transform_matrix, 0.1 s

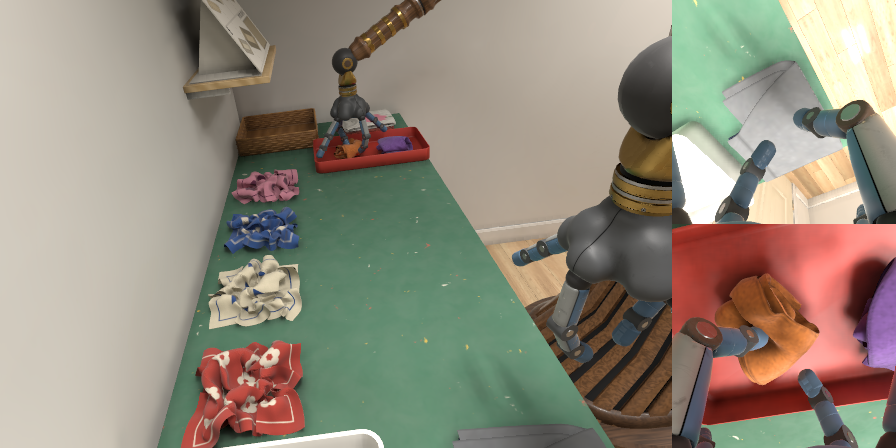R 682 -568 51, -2 3 -100, -56 83 3, 53, tips 0 -36 179, 146 0 158, 0 37 179, -146 0 158. L 502 554 239, 0 0 -100, -97 -24 0, 35, tips 0 27 179, 146 0 157, 0 -27 179, -146 0 158. Base. Camera 788 893 644, -1 -85 -52, -99 7 -10
right matrix: -0.826 -0.563 -0.017 0.682 -0.564 0.826 0.027 -0.568 -0.001 0.032 -0.999 0.051; gripper: 0.053; thumb: 0.000 -0.036 0.179; index: 0.146 0.000 0.158; middle: 0.000 0.037 0.179; ring: -0.146 0.000 0.158
left matrix: 0.244 -0.970 0.000 0.502 -0.970 -0.244 0.001 0.554 -0.001 0.000 -1.000 0.239; gripper: 0.035; thumb: 0.000 0.027 0.179; index: 0.146 0.000 0.157; middle: 0.000 -0.027 0.179; ring: -0.146 0.000 0.158
base: 0.000 0.000 0.000

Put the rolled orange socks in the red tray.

right matrix: -0.826 -0.563 -0.018 0.682 -0.564 0.826 0.028 -0.568 -0.001 0.033 -0.999 0.053; thumb: 0.000 -0.036 0.180; middle: 0.000 0.037 0.178
left matrix: 0.244 -0.970 0.000 0.502 -0.970 -0.244 0.000 0.555 0.000 0.000 -1.000 0.239; index: 0.146 0.000 0.158
